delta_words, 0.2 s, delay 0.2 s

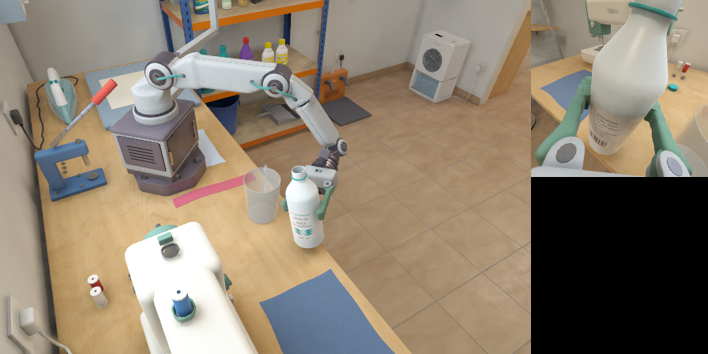R 89 631 596, -47 17 -87, -84 21 50, 77. Camera 768, 0 67 75, 100 0 0

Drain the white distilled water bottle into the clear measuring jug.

R up 8 away 9 tipnear 8 cw 3 tipright 14 close 9
